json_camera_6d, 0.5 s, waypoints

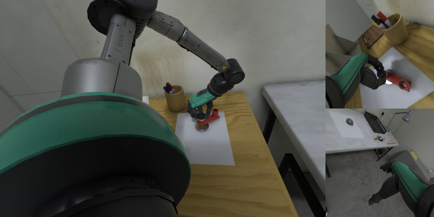R 451 250 -150, 20 78 59, 90 -38 21, 96, tips 15 -12 123, 21 106 124, 4 106 125, -13 107 122, -28 104 102. L 153 27 613, 19 78 59, 93 5 -37, 22, tips 15 -23 124, 24 -61 125, 7 -61 126, -10 -42 56, -22 -42 51. Base. Head 67 32. Camera 462, -20 -78 -59
{"right": {"position": [0.451, 0.250, -0.150], "rotation": [-0.386, -0.490, 0.782, 0.901, -0.382, 0.206], "gripper": 0.096, "thumb": [0.015, -0.012, 0.123], "index": [0.021, 0.106, 0.124], "middle": [0.004, 0.106, 0.125], "ring": [-0.013, 0.107, 0.122], "little": [-0.028, 0.104, 0.102]}, "left": {"position": [0.153, 0.027, 0.613], "rotation": [0.318, -0.618, 0.719, 0.929, 0.052, -0.366], "gripper": 0.022, "thumb": [0.015, -0.023, 0.124], "index": [0.024, -0.061, 0.125], "middle": [0.007, -0.061, 0.126], "ring": [-0.010, -0.042, 0.056], "little": [-0.022, -0.042, 0.051]}, "base": [0.000, 0.000, 0.000], "head": [1.175, 0.559]}

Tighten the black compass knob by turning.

{"right": {"position": [0.451, 0.250, -0.150], "rotation": [-0.386, -0.489, 0.782, 0.901, -0.382, 0.206], "gripper": 0.096, "thumb": [0.015, -0.012, 0.123], "index": [0.021, 0.106, 0.124], "middle": [0.004, 0.106, 0.125], "ring": [-0.013, 0.107, 0.122], "little": [-0.028, 0.104, 0.102]}, "left": {"position": [0.155, 0.028, 0.613], "rotation": [-0.052, -0.593, 0.803, 0.980, -0.187, -0.075], "gripper": 0.038, "thumb": [0.015, -0.015, 0.124], "index": [0.024, -0.073, 0.125], "middle": [0.007, -0.075, 0.125], "ring": [-0.010, -0.042, 0.059], "little": [-0.022, -0.041, 0.054]}, "base": [0.000, 0.000, 0.000], "head": [1.174, 0.560]}
